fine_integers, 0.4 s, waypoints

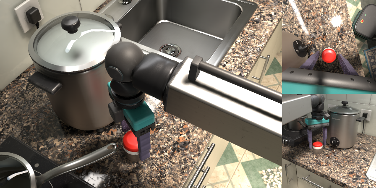R 569 594 53, 0 0 -100, -96 -28 0, 82. Camera 144 633 728, 64 -10 -76, -21 -98 -6
56883,59369,5264,-25114,18830,-60,8190

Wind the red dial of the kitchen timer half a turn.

56929,59385,5221,-25117,18832,-77,4190
